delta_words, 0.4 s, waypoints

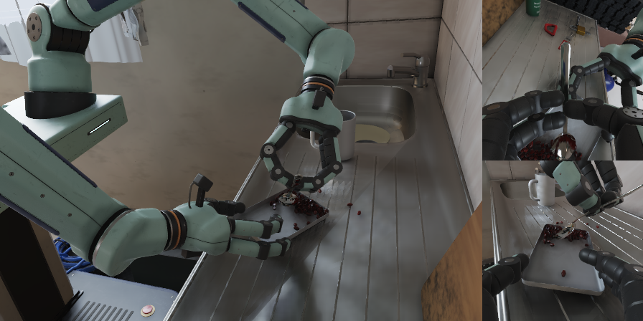R -17 434 581, 68 43 59, 66 0 -75, 86, tips 0 -60 177, 15 32 177, -15 65 177. L 55 372 584, -33 67 -67, -94 -33 14, 0, tips 0 13 159, 15 -7 161, -15 -7 160. Camera 469, -5 47 88, 99 11 0

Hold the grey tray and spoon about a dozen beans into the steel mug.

R left 1 near 1 cw 1 tipleft 1 close 15t500522499i500500500m500463498 L right 3 down 1 away 17 tipaway 0 open 1t500497498i500502499m500501500
